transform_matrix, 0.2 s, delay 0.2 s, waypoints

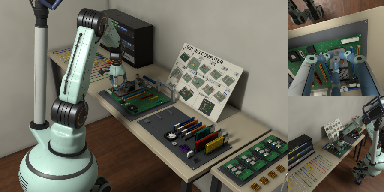R 351 265 59, 0 0 -100, 68 73 0, 16, tips 0 -16 146, 14 8 146, -14 8 146. Base. Camera -385 -991 891, 50 69 -52, 81 -59 0
matrix: -0.731 0.682 -0.001 0.351 0.682 0.731 -0.002 0.265 -0.001 -0.002 -1.000 0.059; gripper: 0.016; thumb: 0.000 -0.016 0.146; index: 0.014 0.008 0.146; middle: -0.014 0.008 0.146
base: 0.000 0.000 0.000

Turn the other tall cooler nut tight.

matrix: -0.350 0.937 -0.002 0.350 0.937 0.350 -0.001 0.265 -0.001 -0.002 -1.000 0.060; gripper: 0.002; thumb: 0.000 -0.008 0.143; index: 0.004 0.003 0.141; middle: -0.005 0.000 0.141
